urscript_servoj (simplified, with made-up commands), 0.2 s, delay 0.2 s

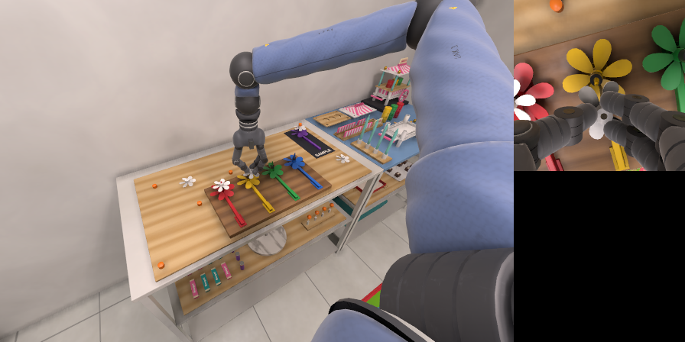R joints 117 48 -122 115 -73 12 -101, 690 -309 130, -1 0 -100, -27 -96 0, 4, tips 0 -14 176, 15 10 177, -15 15 178. Torso joints 633. Base. Head -28 41. Camera 131 -46 660, 66 -35 -66, -47 -89 0
servoj([2.0480, 0.8374, -2.1302, 2.0067, -1.2719, 0.2010, -1.7600])
rq_move(249)
set_thumb([0.000, -0.014, 0.176])
set_index([0.015, 0.010, 0.177])
set_middle([-0.015, 0.015, 0.178])
set_torso([0.633])
set_base([0.000, 0.000, 0.0000])
set_head([-0.4841, 0.7181])

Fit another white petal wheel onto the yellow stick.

servoj([2.0403, 0.8215, -2.1296, 1.9775, -1.2697, 0.2050, -1.7984])
rq_move(255)
set_thumb([0.000, -0.010, 0.176])
set_index([0.015, 0.009, 0.178])
set_middle([-0.015, 0.012, 0.177])
set_base([0.000, 0.000, 0.0003])
